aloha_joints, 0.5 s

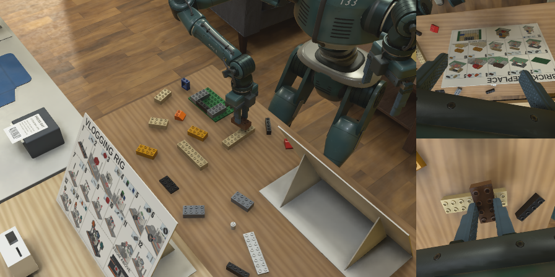R joints 74 40 -102 120 68 -75 -4, 340 -119 73, 0 4 -100, -100 4 0, 25. L joints 125 65 -92 114 117 -111 24, 351 288 420, 0 0 -100, 50 87 0, 110. Torso joints 392. Base. Camera 1229 515 1144, -51 -45 -73, -66 75 0
[2.189, 1.134, -1.605, 1.986, 2.045, -1.930, 0.415, 1.00, 1.292, 0.705, -1.783, 2.096, 1.181, -1.304, -0.069, 0.22, 0.392, 0.000, 0.000, 0.000]

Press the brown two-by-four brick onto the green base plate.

[2.189, 1.134, -1.605, 1.987, 2.044, -1.931, 0.415, 1.00, 1.275, 1.214, -1.793, 2.277, 1.173, -1.191, -0.282, 0.13, 0.392, 0.000, 0.000, 0.000]
